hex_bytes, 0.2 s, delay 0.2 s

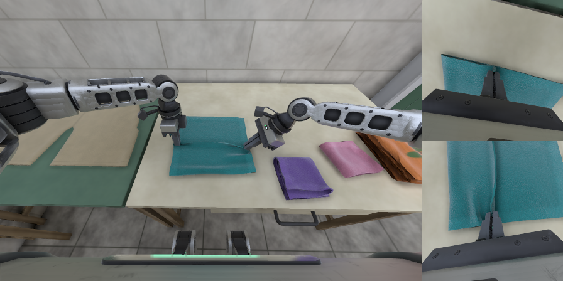R 137 427 309, -54 84 1, -7 -6 100, 3. L -130 427 329, 0 99 -13, 1 13 99, 3. Base. Head 0 52. Camera 1237, 0 79 62, 100 0 0

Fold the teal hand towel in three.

8BC7497368007FC6E6FAC7F57157057BD8027FFFFC800800800800800
